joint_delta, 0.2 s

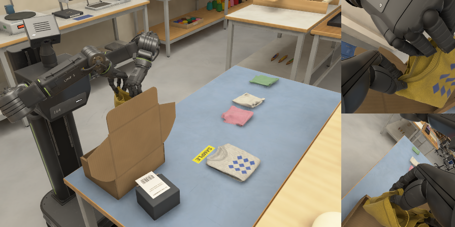R joints 113 20 -79 91 121 -71 -14, 426 69 316, 0 0 -100, 0 100 0, 1, tips 12 31 103, 21 42 106, 3 46 105, -11 39 102, -23 40 92. L joints 118 35 -93 82 129 -72 -44, 530 72 317, 17 0 -98, 0 100 0, 1, tips 14 -30 105, 18 -43 106, 6 -43 107, -11 -38 102, -23 -39 92. Torso joints 618. Base. Camera 1283 -581 882, -56 62 -55, 76 65 -4

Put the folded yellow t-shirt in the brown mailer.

R487502495501491507492499t503522490i496487494m501493497r500500500l500501500 L487486497496492516502499t502471487i498516493m498510494r500500500l500499500 B500500500
